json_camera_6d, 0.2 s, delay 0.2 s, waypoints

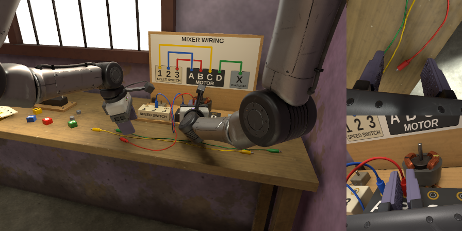R 75 -36 901, 6 -43 90, 100 3 -5, 10. L -138 24 771, 28 77 57, 3 59 -81, 60. Base. Camera 421, 0 -91 -43
{"right": {"position": [0.075, -0.036, 0.901], "rotation": [0.004, -0.903, -0.429, 0.998, 0.029, -0.053], "gripper": 0.010}, "left": {"position": [-0.138, 0.024, 0.771], "rotation": [0.961, -0.238, -0.144, 0.026, 0.589, -0.808], "gripper": 0.060}, "base": [0.000, 0.000, 0.000]}

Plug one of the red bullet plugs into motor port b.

{"right": {"position": [0.075, -0.036, 0.900], "rotation": [-0.004, -0.909, -0.416, 0.998, 0.021, -0.053], "gripper": 0.024}, "left": {"position": [-0.138, 0.024, 0.771], "rotation": [0.960, -0.240, -0.147, 0.026, 0.595, -0.803], "gripper": 0.060}, "base": [0.000, 0.000, 0.000]}
